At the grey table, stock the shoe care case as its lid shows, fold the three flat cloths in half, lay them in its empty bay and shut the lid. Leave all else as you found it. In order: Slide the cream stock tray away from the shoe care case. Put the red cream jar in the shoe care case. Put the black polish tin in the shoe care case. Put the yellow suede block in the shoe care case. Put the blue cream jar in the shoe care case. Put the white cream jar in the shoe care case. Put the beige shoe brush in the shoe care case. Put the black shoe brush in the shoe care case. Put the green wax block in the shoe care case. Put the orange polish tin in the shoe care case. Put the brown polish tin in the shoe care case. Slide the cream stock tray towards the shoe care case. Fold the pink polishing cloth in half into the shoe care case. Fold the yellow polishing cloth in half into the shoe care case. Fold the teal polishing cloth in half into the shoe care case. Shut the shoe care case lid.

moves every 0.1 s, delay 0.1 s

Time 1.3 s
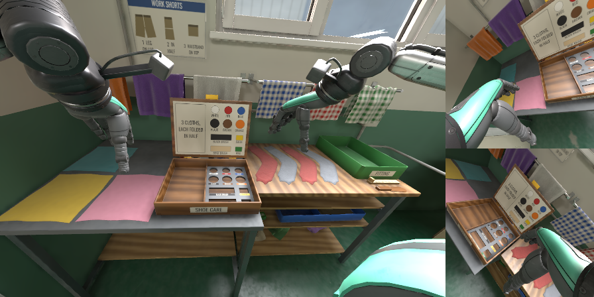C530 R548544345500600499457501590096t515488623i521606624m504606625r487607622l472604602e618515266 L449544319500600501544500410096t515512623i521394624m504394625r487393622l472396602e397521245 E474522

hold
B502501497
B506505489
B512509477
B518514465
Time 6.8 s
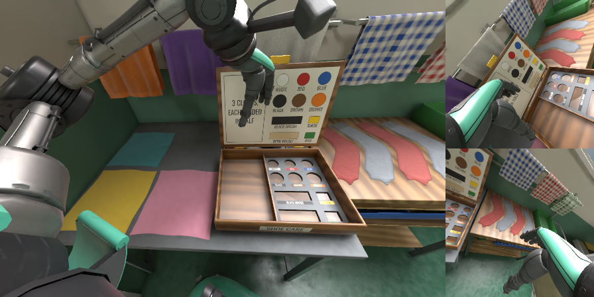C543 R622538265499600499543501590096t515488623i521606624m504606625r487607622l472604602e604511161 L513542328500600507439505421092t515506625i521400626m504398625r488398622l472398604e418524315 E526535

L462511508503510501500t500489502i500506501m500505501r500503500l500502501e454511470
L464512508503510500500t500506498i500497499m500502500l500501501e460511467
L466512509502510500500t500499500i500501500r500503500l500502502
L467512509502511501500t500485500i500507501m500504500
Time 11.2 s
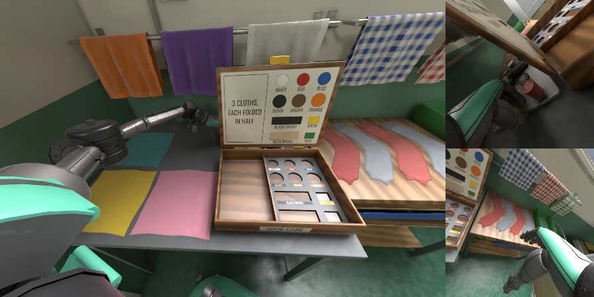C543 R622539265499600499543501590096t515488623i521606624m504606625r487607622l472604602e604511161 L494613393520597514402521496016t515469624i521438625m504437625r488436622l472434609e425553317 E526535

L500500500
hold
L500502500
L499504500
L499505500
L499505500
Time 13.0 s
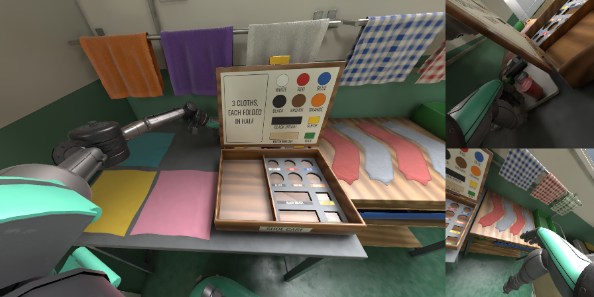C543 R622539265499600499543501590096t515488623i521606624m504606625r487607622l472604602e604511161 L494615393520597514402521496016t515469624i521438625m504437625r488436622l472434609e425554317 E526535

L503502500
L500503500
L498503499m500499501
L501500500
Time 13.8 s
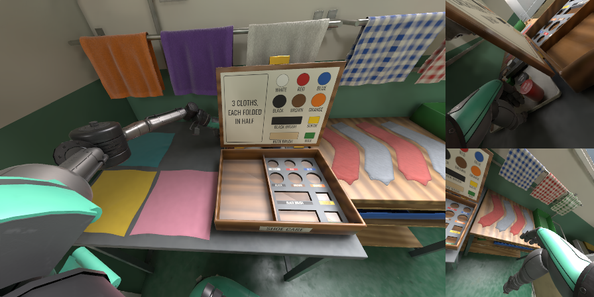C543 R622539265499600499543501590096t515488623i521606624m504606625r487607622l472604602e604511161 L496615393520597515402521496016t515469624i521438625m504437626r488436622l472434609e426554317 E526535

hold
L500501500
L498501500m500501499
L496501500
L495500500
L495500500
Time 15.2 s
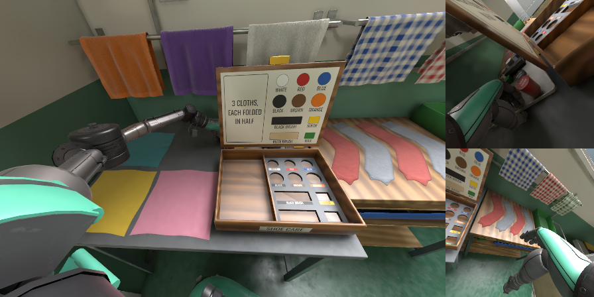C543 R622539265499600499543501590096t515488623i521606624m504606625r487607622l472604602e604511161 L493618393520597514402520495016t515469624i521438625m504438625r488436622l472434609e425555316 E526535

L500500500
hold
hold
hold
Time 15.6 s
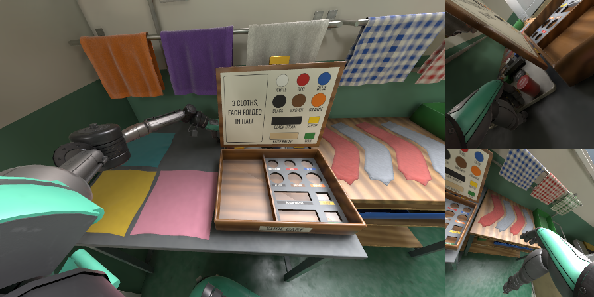C543 R622539265499600499543501590096t515488623i521606624m504606625r487607622l472604602e604511161 L493618393520597514402520495016t515469624i521438625m504438625r488436622l472434609e425555316 E526535

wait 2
L501500499500501503500
L502500499500502506500t500501500
L503501500499502507500
L503501500499502508500
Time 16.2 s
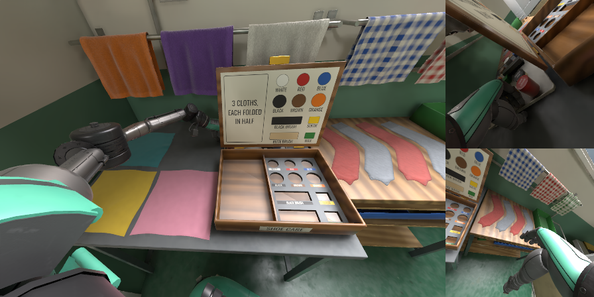C543 R622539265499600499543501590096t515488623i521606624m504606625r487607622l472604602e604511161 L494618393516598514401516497016t515469624i521438625m504438625r488436622l472434609e426554317 E526535

L502501500499502508500
L502501500499502507500i500499500
hold
L500502500500500502500
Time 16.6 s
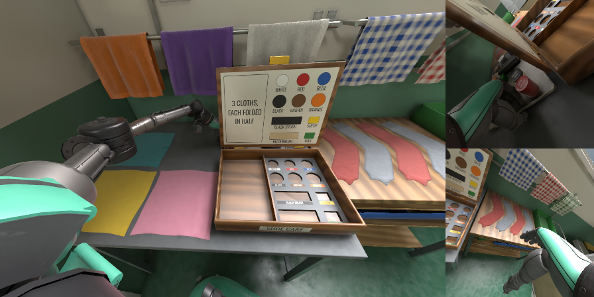C543 R622539265499600499543501590096t515488623i521606624m504606625r487607622l472604602e604511161 L494618393506599512400506499017t515470624i521438625m504438625r488436622l472434609e430552319 E526535

Li501498501
hold
Lt500498500i501500500m500502500r500502500l501503500
Lt500496500i500504500m500504500r500505500l500505500
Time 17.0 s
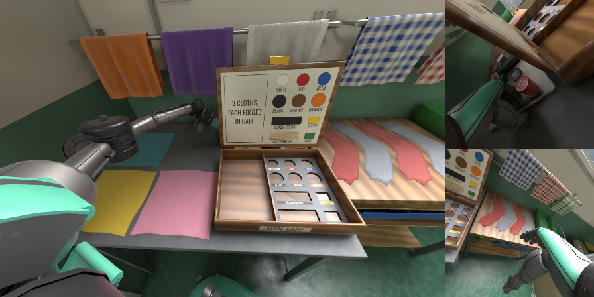C543 R622539265499600499543501590096t515488623i521606624m504606625r487607622l472604602e604511161 L494618393504599512400504499017t515470624i521438625m504438625r488436622l472434609e431552319 E526535

Lt500496500l500505500
Lt500496500m500504500r500505500l500505500
Lt500496500i500505500m500504500r500505500l500505500
Lt500496500i500505500m500504500r500505500l500505500
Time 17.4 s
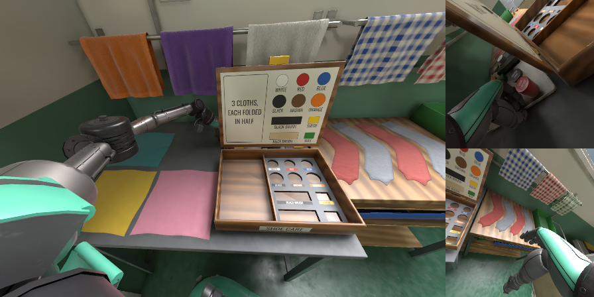C543 R622539265499600499543501590096t515488623i521606624m504606625r487607622l472604602e604511161 L495618393504599512400504499009t515465624i521440625m504442625r488442622l472440609e431552319 E526535

Lt500496500i500506500m500504500r500505500l500505500
Lt500496500i500507499m500504500r500505500l501504500
Lt500499499i500505499m500499500r500504500l501504500
Lt500494497i500504498m500500499
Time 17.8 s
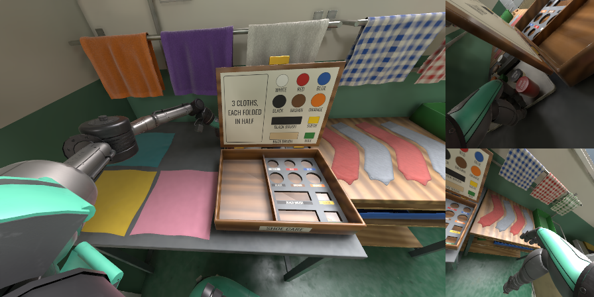C543 R622539265499600499543501590096t515488623i521606624m504606625r487607622l472604602e604511161 L495618393504599512400504499001t515462625i521446626m504447625r488448622l472446609e431552319 E526535

Lt501487495i499505497m500502498
Lt502483494i499507497m500504499
Lt501489496i500504498m500502499r500502499
Lt501496499i500501500m500501500r500502499
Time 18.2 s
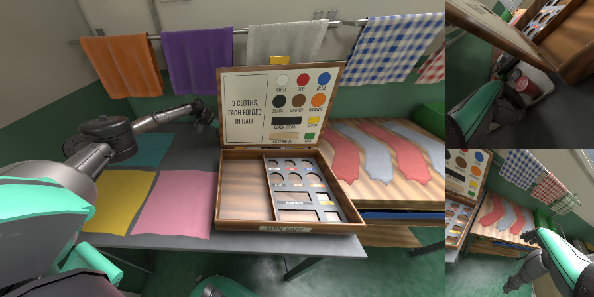C543 R622539265499600499543501590096t515488623i521606624m504606625r487607622l472604602e604511161 L494618393504599513400504500000t515459623i520447625m504446625r488449622l473448609e431552319 E526535

Lt501497499
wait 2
L498502500
L496502500
L494502501
L493502501m500502499
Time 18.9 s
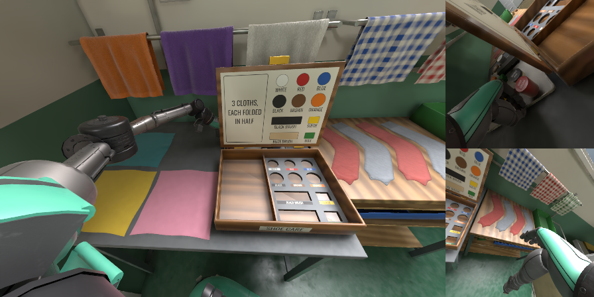C543 R622539265499600499543501590096t515488623i521606624m504606625r487607622l472604602e604511161 L494618393504599513400504500000t515460623i521446625m504446625r488449621l473448609e430552319 E526535

L492502501i500504498r500501500
L491503501m501505498
L490503501i500506498
L490502501
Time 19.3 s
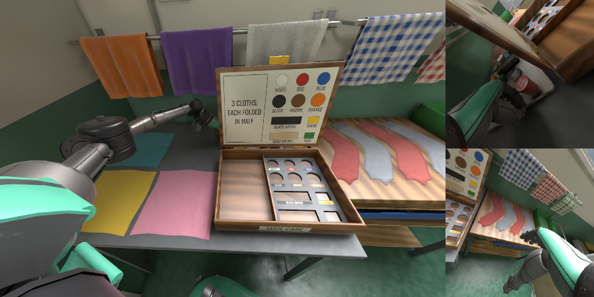C543 R622539265499600499543501590096t515488623i521606624m504606625r487607622l472604602e604511161 L493618393504599513400504500000t515458623i521445625m504444625r488451621l473448609e429552319 E526535

L491502500499500500500
L491503500
L491503501t500497499m500505497
L490502501r500501500
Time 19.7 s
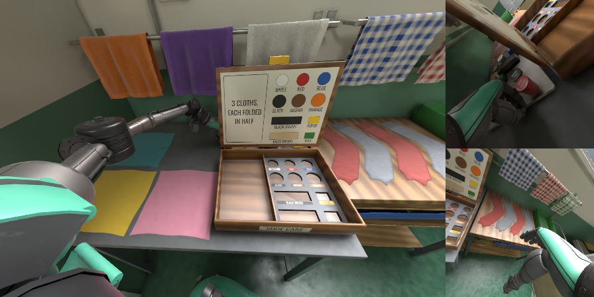C543 R622539265499600499543501590096t515488623i521606624m504606625r487607622l472604602e604511161 L490618393505599512400505500000t515458623i521445625m504445625r488451621l473448609e428552318 E526535

L491502501
Lm500505498
Lt500498500
hold
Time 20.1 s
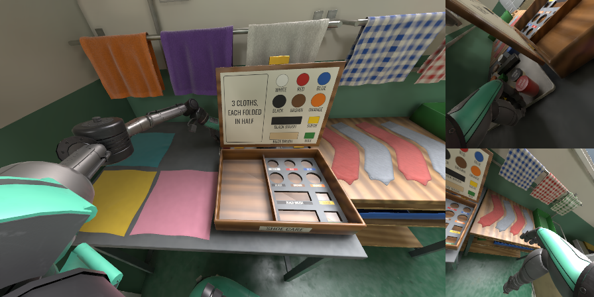C543 R622539265499600499543501590096t515488623i521606624m504606625r487607622l472604602e604511161 L489618393505599512400505500000t515459623i521445625m504445625r488452621l473448609e428552318 E526535

hold
L493502501
L489503501501499501500t500497499
L484503502502499501500t501496498i499507497m500506497
L481503503503499501500t501495498
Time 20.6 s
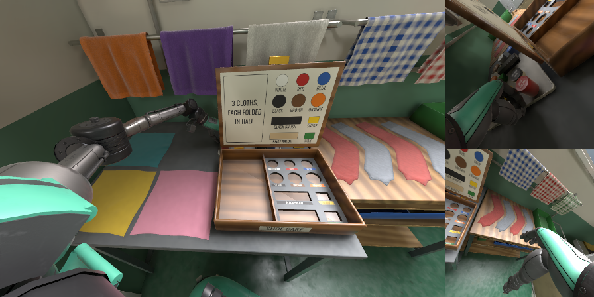C543 R622539265499600499543501590096t515488623i521606624m504606625r487607622l472604602e604511161 L487618393504599513400504500000t515458623i521445625m504445625r488452621l473448609e427552318 E526535

L479503503503499501500
L479503503503499501500i500506498
L479503503503499501500t500499500i500503499m501505498
L479503502503499501500
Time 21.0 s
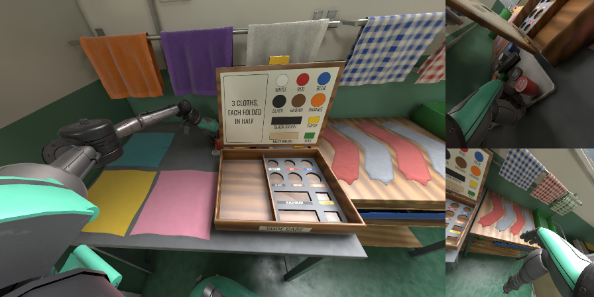C543 R622539265499600499543501590096t515488623i521606624m504606625r487607622l472604602e604511161 L480617395503598517400504499000t515458623i521446625m504445624r488452621l473448609e422552316 E526535

L479503502
L478503503502500500500e491497496
L479503503502500500500i500504499
L478503503
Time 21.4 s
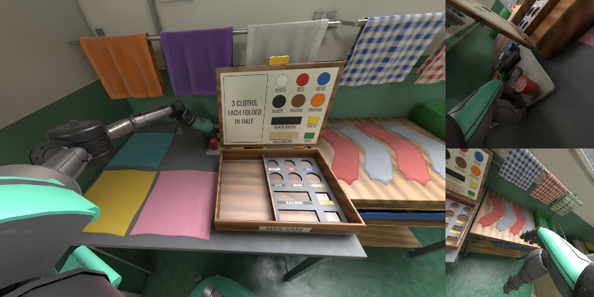C543 R622539265499600499543501590096t515488623i521606624m504606625r487607622l472604602e604511161 L473618396503598521400504499000t515459623i521445625m504445625r488452621l473448609e418551315 E526535

L479503503501499501500
L478504503
L479504503501500501500
L479504503501500501500t501498499i499505498
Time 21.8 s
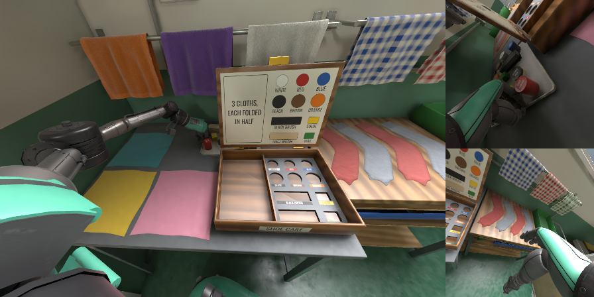C543 R622539265499600499543501590096t515488623i521606624m504606625r487607622l472604602e604511161 L466618397503597522400503499000t515459623i521445625m504445625r488452621l473448609e415551313 E526535

L478504503t501497499m500506497
L477504502501499501500t501496499i499506498
L478503502t501495498m500507497
L478503503501499501500t501494498i500507498
